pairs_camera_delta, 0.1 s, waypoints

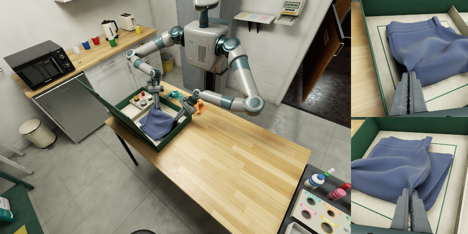R -151 -81 1319, 3 99 12, -80 -5 60, 5. L 9 12 1212, -55 65 52, -57 -75 32, 3. Base. Camera 978, -11 -67 -74

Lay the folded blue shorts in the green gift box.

R: position x=+18 y=-1 z=+25 rotation rx=+5.3 ry=+0.9 rz=+1.1 grip=-2 | L: position x=+17 y=-3 z=+26 rotation rx=+0.4 ry=+2.1 rz=-4.7 grip=+2 | base forward=+0 left=+0 turn_left=+0.0
